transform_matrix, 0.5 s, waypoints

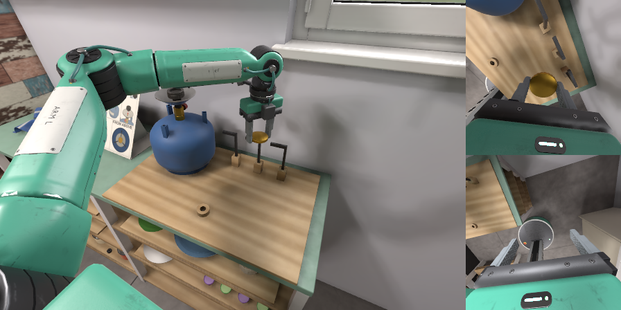R 488 -209 435, 0 0 -100, 0 -100 0, 110. L 649 237 212, 0 0 -100, 81 -59 0, 54. Base. Head 29 38. Camera 131 42 570, 69 38 -62, 48 -88 0
right matrix: 1.000 -0.001 -0.002 0.488 -0.001 -1.000 0.001 -0.209 -0.002 -0.001 -1.000 0.435; gripper: 0.110
left matrix: 0.589 0.808 -0.005 0.649 0.808 -0.589 -0.004 0.237 -0.006 -0.001 -1.000 0.212; gripper: 0.054
base: 0.000 0.000 0.000
head: 0.501 0.663

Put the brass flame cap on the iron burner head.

right matrix: 1.000 -0.001 -0.002 0.488 -0.001 -1.000 0.000 -0.208 -0.002 0.000 -1.000 0.435
left matrix: 0.589 0.808 0.001 0.668 0.808 -0.589 -0.002 0.395 -0.001 0.002 -1.000 0.315; gripper: 0.044
